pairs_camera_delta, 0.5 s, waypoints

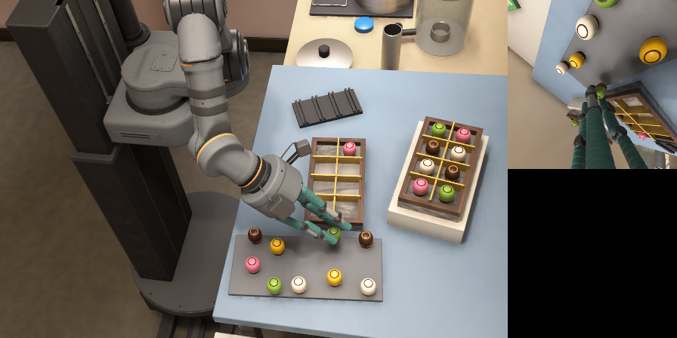R 155 112 1179, 74 49 47, -66 35 67, 28. Base. Camera 1947, -12 -59 -80

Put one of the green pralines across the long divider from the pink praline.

position x=-3 y=-78 z=+19 rotation rx=-1.4 ry=-8.1 rz=-10.4 grip=-1 | base forward=+0 left=+0 turn_left=+0.0
